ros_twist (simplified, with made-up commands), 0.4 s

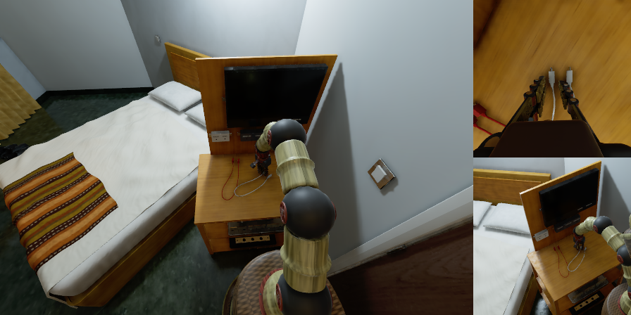R 676 -210 790, 7 -17 -98, -92 -39 0, 30. Base. Camera 55 166 1741, 63 -19 -75, -29 -96 0

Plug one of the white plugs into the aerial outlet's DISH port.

twist: {linear: {x: 0.005, y: -0.012, z: -0.017}, angular: {x: 0.00, y: 0.00, z: 0.01}}
gripper: {position: 0.030}
cmd_vel: {linear: {x: 0.000, y: 0.000}, angular: {z: 0.000}}
